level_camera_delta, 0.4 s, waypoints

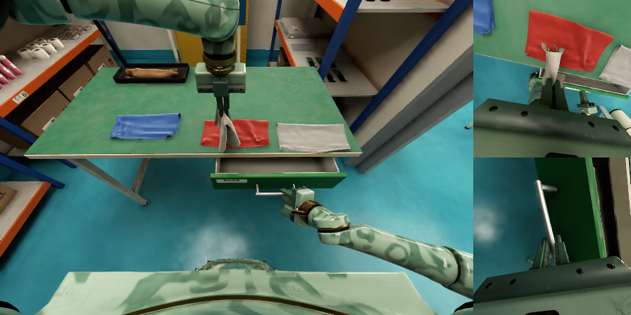R 173 559 213, -31 67 67, 0 -71 71, 11. L -36 297 355, 0 100 0, 100 0 0, 3. Base. Head 0 56. Camera 1262, 0 83 56, 100 0 0

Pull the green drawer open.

R499498407499503503489 L500499499500500500497
